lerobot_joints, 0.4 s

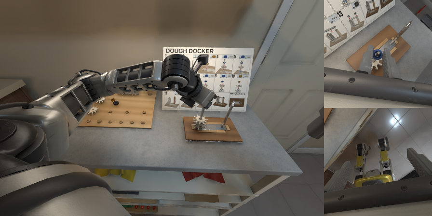R joints 107 35 -65 113 -61 115 -93, 319 -121 288, 0 0 -100, 0 -100 0, 110. L joints 68 49 -62 127 -130 79 51, 482 123 150, 66 -25 -71, -35 -94 0, 20. Torso joints 410. Base. Head 35 40. Camera 110 49 413, 63 44 -64, 57 -82 0
{"right_j1.pos": 107.4, "right_j2.pos": 35.0, "right_j3.pos": -65.2, "right_j4.pos": 112.7, "right_j5.pos": -61.0, "right_j6.pos": 114.7, "right_j7.pos": -92.5, "right_grip.pos": 100, "left_j1.pos": 67.9, "left_j2.pos": 48.6, "left_j3.pos": -61.9, "left_j4.pos": 126.6, "left_j5.pos": -130.2, "left_j6.pos": 78.7, "left_j7.pos": 51.1, "left_grip.pos": 18, "t1.pos": 410.1, "forward.pos": 0.0, "left.pos": 0.0, "turn_left.pos": 0.0, "pan.pos": 35.1, "tilt.pos": 39.9}

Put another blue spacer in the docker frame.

{"right_j1.pos": 107.4, "right_j2.pos": 35.0, "right_j3.pos": -65.2, "right_j4.pos": 112.7, "right_j5.pos": -61.0, "right_j6.pos": 114.7, "right_j7.pos": -92.5, "right_grip.pos": 100, "left_j1.pos": 60.4, "left_j2.pos": 49.3, "left_j3.pos": -65.3, "left_j4.pos": 126.1, "left_j5.pos": -139.3, "left_j6.pos": 72.7, "left_j7.pos": 52.1, "left_grip.pos": 11, "t1.pos": 410.2, "forward.pos": 0.0, "left.pos": 0.0, "turn_left.pos": 0.0, "pan.pos": 35.1, "tilt.pos": 39.9}
